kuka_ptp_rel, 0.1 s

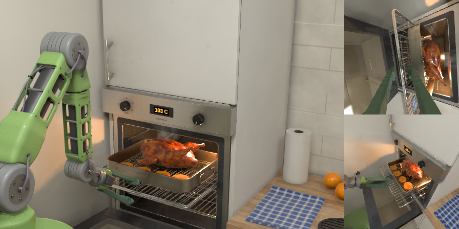R joints 83 39 141 6 -55 90, 111 -592 -5, 1 -82 -57, 0 -57 82, 47. Torso joints 110. Camera -895 730 788, 51 -81 -29, -85 -53 0

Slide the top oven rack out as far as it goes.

PTP_REL {A1 -1.40, A2 -1.47, A3 0.54, A4 2.44, A5 1.80, A6 -0.21}
GRIP(64.2)
